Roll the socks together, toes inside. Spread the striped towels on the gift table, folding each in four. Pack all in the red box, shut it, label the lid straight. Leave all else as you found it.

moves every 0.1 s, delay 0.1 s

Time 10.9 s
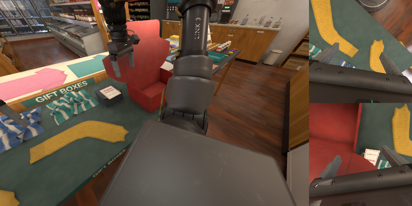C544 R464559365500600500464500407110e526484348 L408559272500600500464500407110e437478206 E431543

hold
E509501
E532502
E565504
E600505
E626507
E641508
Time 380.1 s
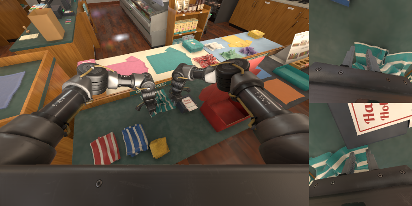C555 R536667363500600500535500406029e573568325 L492668342504600502460499592030e438572325 E500554

R500501500
hold
hold
hold
R500504500 L500503501500499501500
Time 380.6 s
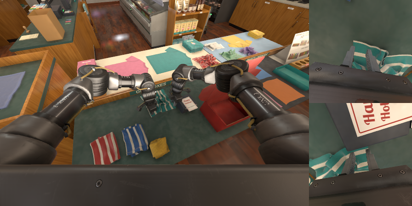C555 R536668363500600500534500406029e573568325 L493669344505600502454500589030e438573324 E500554

R500508501 L500507501
R501512501 L500510501500498501500
R501512502 L500511502
R501512501 L500511503499498500500
R500510501 L500510502499498500500
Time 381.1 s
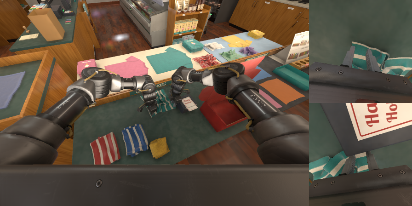C555 R537673363500600500534500406029e572571325 L493673345503600502452500588030e440576324 E500554

R500507500 L500506501
hold
hold
hold
R500502500 L500502500
R500504501 L500504500
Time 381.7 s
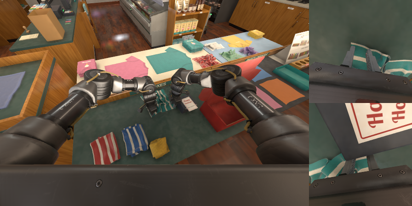C555 R537675364500600500534500406029e571573324 L493675345503600502450500587030e441577323 E500554

R500506500 L500506499
R500505500 L500505500
R500504499 L500503500
L500501500
L500501500500500501497
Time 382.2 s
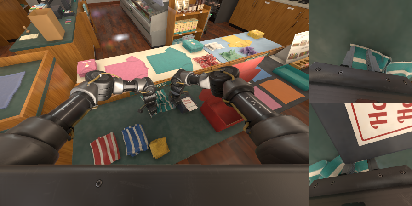C555 R537677364500600500534500406029e570575324 L493677345503600502450500587031e441579323 E500554

R500501500
L500501500500500500500
L500501500500500500496
hold
L500501500500500500503
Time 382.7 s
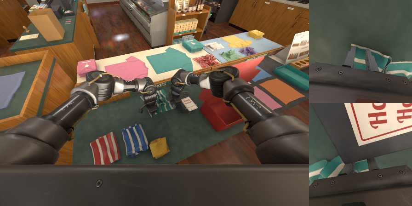C555 R537677364500600500534500406029e570575324 L493677345503600502450500587026e442579323 E500554

hold
hold
hold
R500501500500500500496 L499501500500500500496
hold
L500501500500500500496
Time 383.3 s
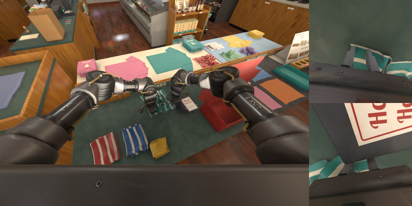C555 R537677364500600500534500406029e570575324 L493677345503600502450500587029e442579323 E500554

R500501500500500500496
L500501500500500500496
R501501500500500500496
L499501500500500500496
R500501500500500500496
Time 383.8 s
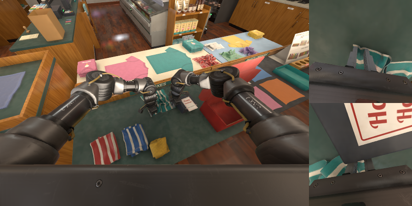C555 R537677364500600500534500406017e570575324 L493677345503600502451500587018e442579323 E500554

R500501500 L499501501500500500497
R500501500500500500497
L500501500500500500497
R500501500500500500497 L500501500
L500501500500500500497
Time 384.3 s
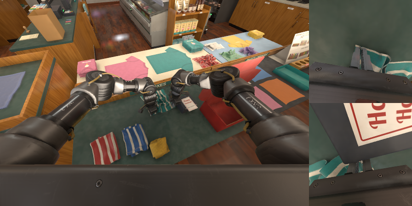C555 R537677364500600500534500406010e570575324 L493677345503600502451500587006e442579323 E500554

R500501500500500500497
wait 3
L500501500500500500506
R500501501500500500506
hold
hold
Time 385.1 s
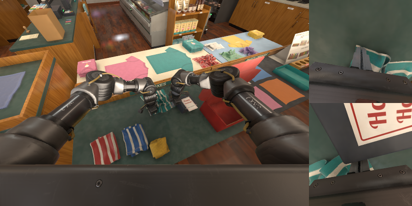C555 R537677364500600500534500406002e570575324 L493677345503600502451500587003e442579323 E500554

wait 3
R499491499 L497491500
R498479499501500500500 L495479499501501500500
R496464499502501501500e515472505 L492464499502502500500
R494455498502500501500 L490456497503502500500
R495450499503500501500 L487451498503502500500
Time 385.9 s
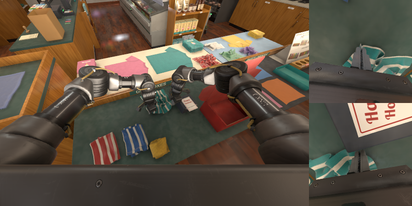C556 R535668363499600502534502406003e573569325 L491668345503600504452498588003e438574324 E500554

R495451500504500502500 L486451499504503501500e479463505
R496453503504500502500 L485453502505503502500e486454505
R494453506505500502500 L484453505505504502500e486450503
R494453509506500502500 L481453507505503503500e488448500
R492452512506500502500 L480451510506503503500e486449497
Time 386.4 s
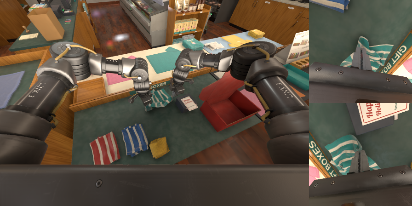C555 R533645364497600509534509406003e581553326 L484645345502599512456490589003e428554327 E500554

R492454513506500502500 L480453512506503503500e486454495
R493455514506500502500 L483455513506504502500e489453492
R493454517507500503500 L485455516506503502500e492455491
R494454519507500503500 L488454518507503503500
R493453521507500503500 L488453520507503503500
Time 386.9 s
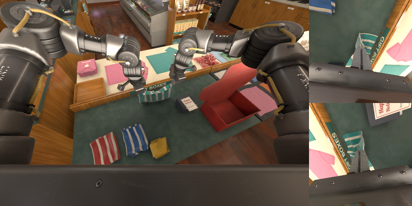C555 R530621372493598521533522408003e583540324 L475621352498597523462478590003e422531324 E500554

R491454523507500503500 L488454522507502503500e497464488
R489455526508500502500 L487455526508502503500e500462486
R489458529508500502500 L487458528508502503500e501466486
R489461531508500503500 L487461530508502503500
R488465533508500503500 L487464533507501503500
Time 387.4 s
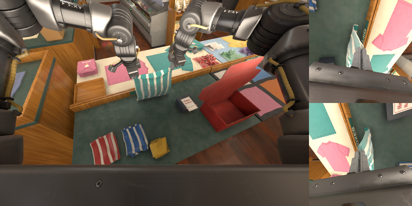C555 R525599385489594532532534412003e579528323 L468599364495593535467465588003e421513318 E500554

R487468537508500503500 L486468537507501503500
R486472539507500502500 L485472539507500503500
R488479534506500502500 L487480533506500502500
R490486525505500501500 L491486525505500502500
R495493514 L495492513
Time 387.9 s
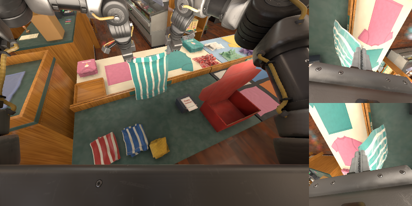C555 R519585402484589542530545416003e567523323 L462585381491589545470455584003e421508315 E500554

hold
L500499500501500500500
hold
hold
hold
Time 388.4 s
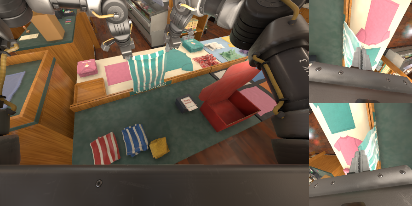C555 R518584404484588544530547417003e563523323 L461584384490588547470453583003e421508315 E500554

hold
hold
L500500499
R500500500
hold
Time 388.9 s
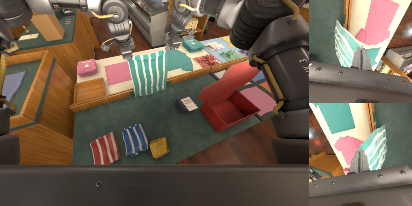C555 R518584404484588544530547417003e563523323 L461584384491588547470453583003e421508315 E500554

hold
L500500500
R500500499
hold
hold
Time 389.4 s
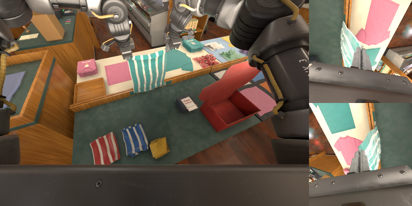C555 R518584404484588544530547417003e563523323 L461584384491588547470453583003e421508315 E500554

hold
hold
hold
hold
hold
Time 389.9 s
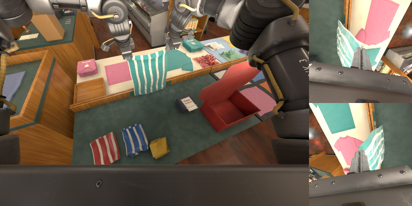C555 R518584404484588544530547417003e563523323 L461584384491588547470453583003e421508315 E500554

hold
hold
hold
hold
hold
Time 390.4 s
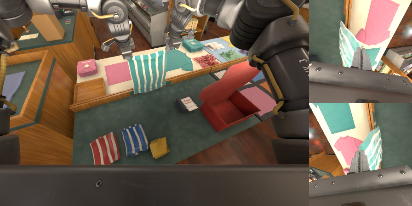C555 R518584404484588544530547417003e563523323 L461584384491588547470453583003e421508315 E500554

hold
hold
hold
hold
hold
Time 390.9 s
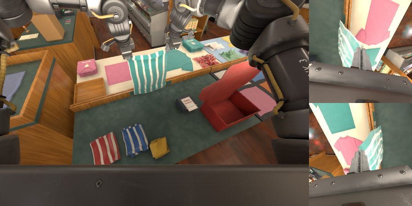C555 R518584404484588544530547417003e563523323 L461584384491588547470453583003e421508315 E500554

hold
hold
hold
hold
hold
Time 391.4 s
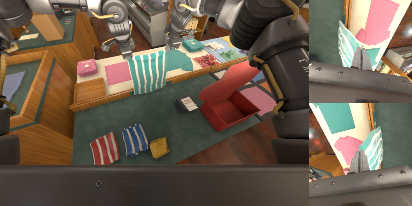C555 R518584404484588544530547417003e563523323 L461584384491588547470453583003e421508315 E500554

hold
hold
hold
R502508495500501499500 L502508495499500500500
R504516489500501498500 L504517489e499504502
R507526482499501498500 L506526482498500499500e498508504
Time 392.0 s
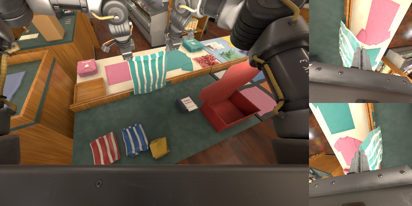C555 R518586403486589544530546417003e564524323 L461586382491588546470453583003e421508316 E500554

R509531477499501497500 L509531477e498511505
R510534473498501497500e523510501 L510533473498500499500e499514506
R509533472 L510533472498500499500e501514507
R510532471498501498500 L510532471497500499500e503514507
R510532470498501498500 L511532470e505514507
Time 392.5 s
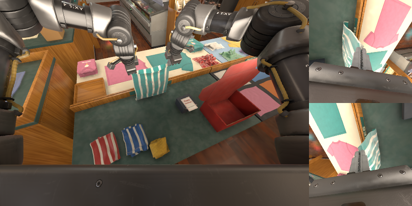C555 R522600392490590543531544416003e575529324 L465600372492589544469456584003e420513318 E500554

R511532469498501498500 L511532469498500500500
R512530470499500498500 L511531469498500499500
R511530469498500498500 L511530469497500499500
R511531469498501498500 L511530469
R511531469498501498500 L511531469498500500500
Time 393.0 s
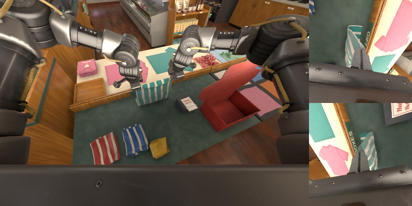C555 R528617376493591540531540414003e584536324 L471617356493591540469460586003e424522322 E500554

R511531470498501497500 L511531469498500499500e517518506
R511531470498500497500 L511531470497500499500
R511532470497500497500 L511531470496500499500
R511534469496500497500 L510534469495500498500
R510535469495501497500e500516501 L511535469494501498500
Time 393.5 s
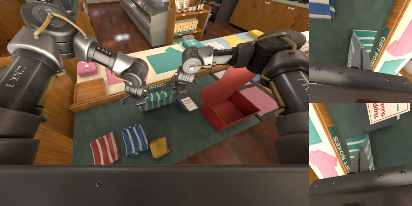C555 R533633361498593537532536412003e589544323 L476633341494593536468464588003e432531325 E500554

R510535470494501496500e498517501 L510535470494500498500e506518504
R510535470494501496500e498519501 L511535470494500498500e513529503
R511535469494500496500 L511535470494500498500e511534503
R511533470494500496500 L512534469494500498500e510535502
R510532471494500496500 L511532470494500497500e508531500
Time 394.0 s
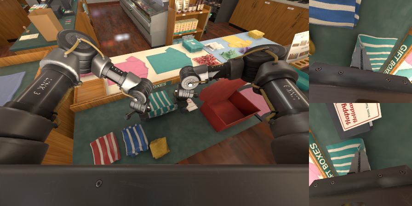C555 R539651346504596528533526409003e589554324 L482651326498597526468475591003e438546327 E500554

R510530471493501496500 L510529471493500497500e506528499
R510527470491501496500 L509527470490500496500
R511522471487500495500 L510522471487500495500
R511521470484500495500 L510521470484500494500
R510518471483500495500 L510518471484500494500
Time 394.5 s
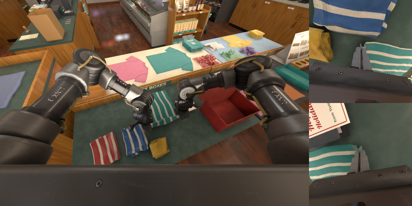C555 R544663332512599513534508406003e588563323 L487663311504599510466492594003e439560327 E500554

R508513477486500496500 L508514477487500495500
R506509483490500497500 L506509483490500496500
L503504492
R501501496
hold
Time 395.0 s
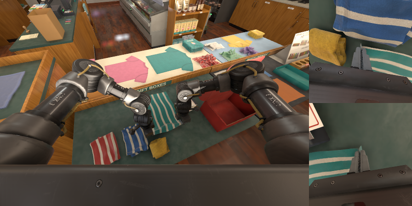C555 R547669323517598495533490406003e586568323 L490669302510599493466510594003e434568325 E500554

R500500500
hold
hold
L500500499
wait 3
R500502500496500498500 L500502500496500499500
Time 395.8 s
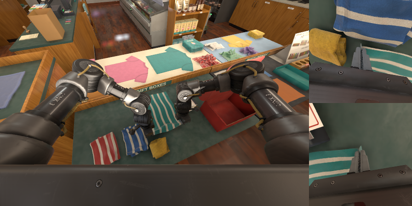C555 R547669323517598495534490406003e586568323 L490669302510599493466510594003e434568326 E500554

R500505500493500497500 L500505501493500498500
R499508502491500496500e479502504 L499508502491500497500
R498510504491500496500e477500504 L498510504491500496500
R496511508493500496500e473501504 L497512508492500496500
R496512510494500497500e474504503 L496513511494500497500
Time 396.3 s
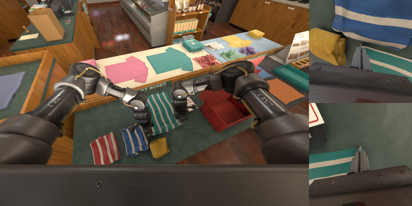C555 R547672324522596483533477408003e579569324 L490672303514597481467523592003e429572325 E500554

R497509508 L497510508
R499504504
L500500501500500500500
hold
hold
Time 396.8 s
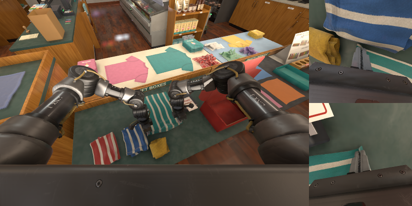C555 R546675326524595480532473409003e573570325 L489675306516596477468527591003e427574324 E500554

hold
R499500500500500500533 L500500500500500500533
R500500500
hold
hold
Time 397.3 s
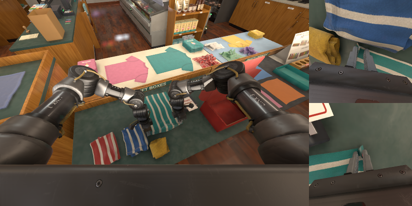C555 R546675326524595480532473409019e573570325 L489675306516596477468527591025e427574324 E500554

hold
hold
hold
hold
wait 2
R498490501501500501500 L499490501501500501500
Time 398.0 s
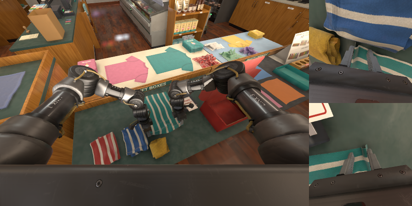C555 R546675326524595480532473409036e573570325 L489675306516596477468527591036e427574324 E500554

R497480503504500501500 L498480503504500502500e501481504
R494473508507500502500 L497473509507500502500e501474505
R491474514508500503500 L495474515508500503500e502472505
R487478527509500505500 L492478528509500504500
R484484537509500505500 L488483539510500504500
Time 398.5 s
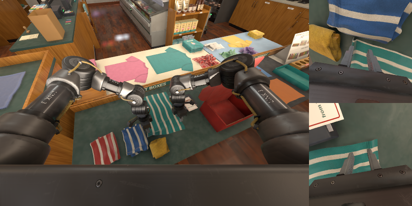C555 R543666330521597487533481408036e576563326 L487667309513598484467519592036e427566326 E500554

R484491543508500506500 L487491544509500503500
R485497543506500506500 L487497543507500503500
R488503542505500507500 L488503541506500503500e504494501
R492507540504500507500 L490506539505500503500
R497509532503500506500 L493508532504500502500
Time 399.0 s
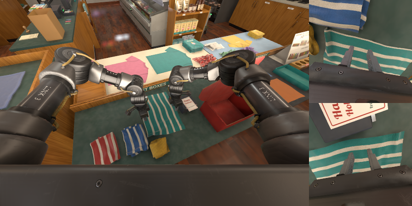C555 R536662349511599499534495406036e574560326 L482662329507600498466505594036e426558326 E500554

R499508524502500504500 L495508522502500502500
R499505513 L497506512
hold
L499500500501500500500
hold
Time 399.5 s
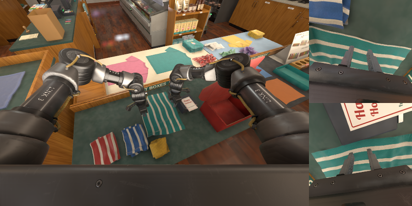C555 R535665359505600502534500406036e572563326 L479665339505600501466501594036e428559326 E500554

R500500500
R501504499 L501503498
R502510497 L501509496
R504515495500500499500 L501515493
R505516495501500498500 L500517493
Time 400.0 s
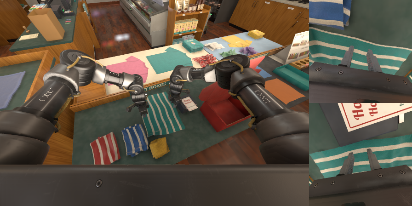C555 R536667359505600502534500406036e572564326 L479667338505600502466500594036e428560326 E500554

R504517495 L501517493
R504517495501500498500e496508499 L501516493
R503513496 L500513494
R502506498 L500507497
hold
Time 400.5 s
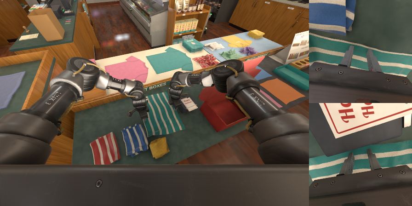C555 R538675356508600503534500406036e571569325 L480675335505600502466500594036e429567326 E500554

R500500500
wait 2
R500502500 L499502500
R500504500 L499504500
R500505500 L500506499
R500505500 L500505500
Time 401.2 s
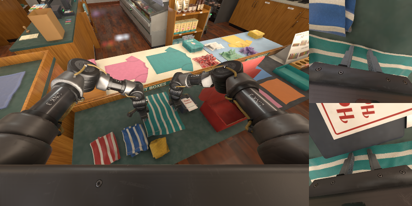C555 R538676357508600503534500406036e571570325 L480676335505600502466500594036e429568326 E500554

L500503500
hold
hold
R500502500500500500496 L500502500500500500496
hold
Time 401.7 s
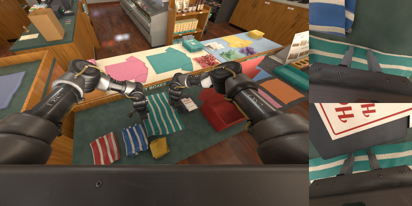C555 R538677357508600503534500406036e570571325 L480677335505600502466500594036e429569326 E500554

R500502500500500500496
L500501501500500500496
R500502500500500500496
L500502501500500500496
R500501500500500500496
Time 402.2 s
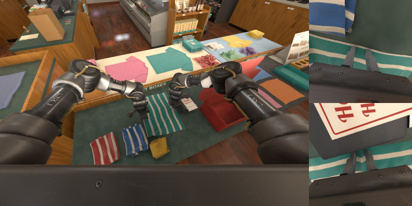C555 R538677357508600503534500406025e570571325 L480677335505600502466500594024e430569326 E500554

L500501500500500500496
R501502500500500500496
L499502500500500500496
R500501500500500500496
L500501500500500500496
